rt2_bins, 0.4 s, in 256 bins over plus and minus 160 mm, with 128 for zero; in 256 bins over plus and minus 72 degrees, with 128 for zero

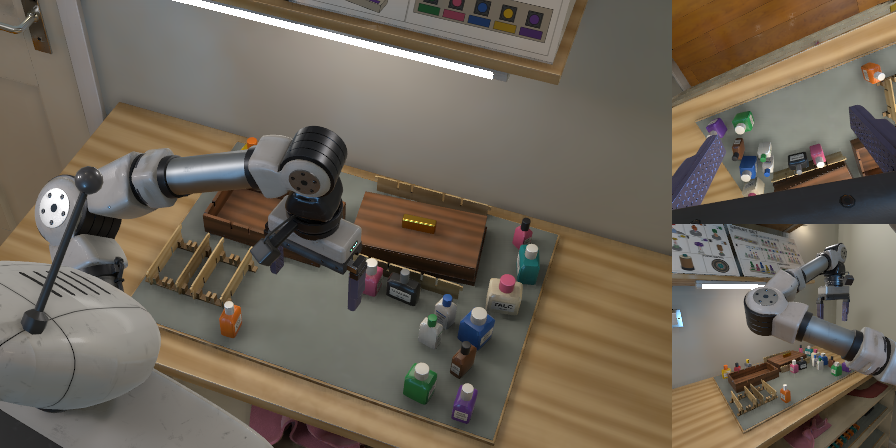R 553 -42 321, 0 0 -100, 0 100 0, 110. Base. Camera -101 -448 1303, 58 33 -75, 51 -86 1

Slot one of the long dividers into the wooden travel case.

0 128 128 128 128 128 128 0 206 108 128
